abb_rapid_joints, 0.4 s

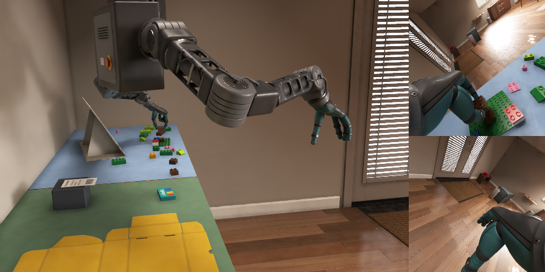R joints 0 65 -6 114 48 -61 28, 507 -406 1020, 0 0 -100, 100 0 0, 96, tips 15 -12 123, 21 106 124, 4 106 125, -13 107 122. L joints -12 52 29 56 90 -68 -78, 348 710 875, 2 -2 -100, -92 40 -2, 16, tips 15 -24 124, 15 -65 125, 7 -45 63, -10 -43 55. Torso joints 547. Base. Camera -383 -1328 1334, 43 87 -23, 89 -45 -3
T_ROB_R: MoveAbsJ [-0.3,64.8,-6.0,114.1,48.1,-61.3,27.8], vmax, fine, tool0;
T_ROB_R: g_MoveTo 96.0;
T_ROB_R: Set_thumb [14.9,-12.0,123.1];
T_ROB_R: Set_index [21.1,105.7,124.2];
T_ROB_R: Set_middle [3.9,106.3,125.3];
T_ROB_R: Set_ring [-12.5,106.7,121.6];
T_ROB_L: MoveAbsJ [-12.2,51.6,29.0,56.3,89.9,-68.5,-78.4], vmax, fine, tool0;
T_ROB_L: g_MoveTo 15.9;
T_ROB_L: Set_thumb [15.2,-24.0,124.2];
T_ROB_L: Set_index [14.9,-65.0,125.3];
T_ROB_L: Set_middle [6.9,-44.6,63.4];
T_ROB_L: Set_ring [-9.8,-42.6,55.5];
Set_torso [546.8];
Set_base [0.0,0.0,0.0];

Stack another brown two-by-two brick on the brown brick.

T_ROB_R: MoveAbsJ [-0.3,64.9,-6.0,114.1,48.1,-61.2,27.8], vmax, fine, tool0;
T_ROB_L: MoveAbsJ [-7.6,51.4,26.1,50.7,89.1,-67.3,-81.7], vmax, fine, tool0;
T_ROB_L: g_MoveTo 0.8;
T_ROB_L: Set_thumb [16.1,-38.9,120.6];
T_ROB_L: Set_index [17.3,-50.2,120.6];
T_ROB_L: Set_middle [6.9,-44.7,63.3];
T_ROB_L: Set_ring [-9.8,-42.6,55.4];
Set_base [0.1,0.1,0.0];
